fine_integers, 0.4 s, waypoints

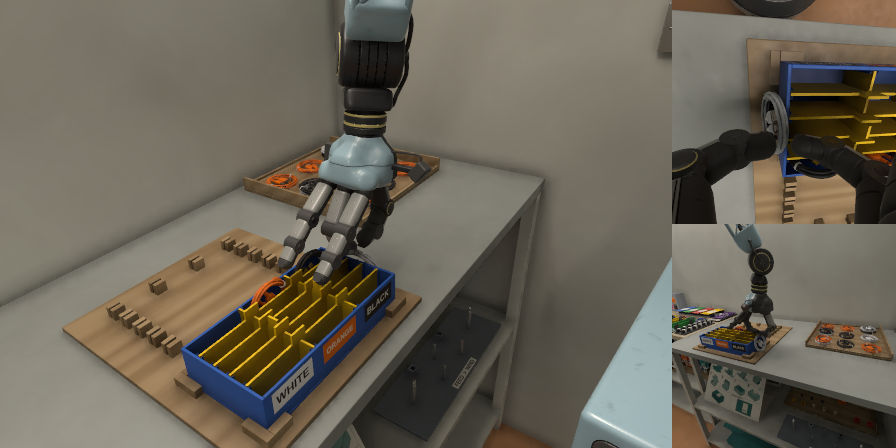R 555 13 948, -2 16 -99, -10 98 16, 13, tips 0 -19 157, 30 122 159, 0 17 160, -30 124 157. Base. Camera 136 476 1339, 62 -62 -49, -73 -68 -5
55484,1276,94821,1555,-31186,-2517,1321,0,-1948,15745,3034,12235,15914,0,1703,16001,-3034,12450,15680,0,0,0

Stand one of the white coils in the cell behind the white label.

55488,1225,94065,1546,-31193,-2489,1326,0,-1974,15757,3034,12562,15637,0,1634,15992,-3034,12410,15715,-3,0,1
